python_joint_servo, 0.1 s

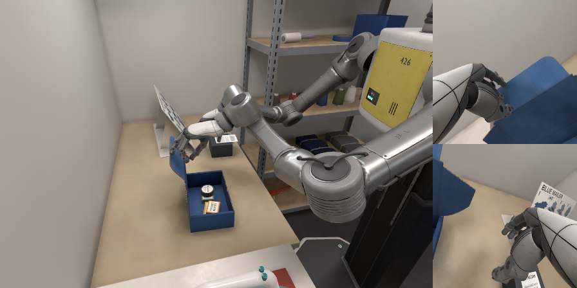R joints 29 23 -27 102 3 -94 56, 674 -241 171, 0 0 -100, 92 -38 0, 70, tips 12 8 134, 25 94 136, 7 94 135, -11 94 132. L joints 61 32 -71 101 12 -85 90, 732 51 271, 32 4 -95, -94 -13 -32, 24, tips 17 -42 134, 25 -107 135, 7 -57 135, -12 -60 131. Torso joints 847. Base. Camera 652 696 700, -1 -86 -51, -100 1 0
right.servo_j([0.499, 0.399, -0.470, 1.780, 0.056, -1.640, 0.971])
right.gripper.move(0.070)
right.move_thumb(0.012, 0.008, 0.134)
right.move_index(0.025, 0.094, 0.136)
right.move_middle(0.007, 0.094, 0.135)
right.move_ring(-0.011, 0.094, 0.132)
left.servo_j([1.067, 0.567, -1.235, 1.766, 0.202, -1.492, 1.568])
left.gripper.move(0.024)
left.move_thumb(0.017, -0.042, 0.134)
left.move_index(0.025, -0.107, 0.135)
left.move_middle(0.007, -0.057, 0.135)
left.move_ring(-0.012, -0.060, 0.131)
torso.move(0.847)
base.move(0.000, 0.000, 0.000)

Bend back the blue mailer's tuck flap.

right.servo_j([0.500, 0.399, -0.470, 1.776, 0.057, -1.638, 0.971])
right.gripper.move(0.071)
right.move_thumb(0.012, 0.007, 0.134)
right.move_ring(-0.011, 0.095, 0.132)
left.servo_j([1.025, 0.562, -1.294, 1.789, 0.000, -1.507, 1.635])
left.gripper.move(0.020)
left.move_thumb(0.018, -0.044, 0.134)
left.move_middle(0.007, -0.055, 0.135)
left.move_ring(-0.012, -0.055, 0.131)
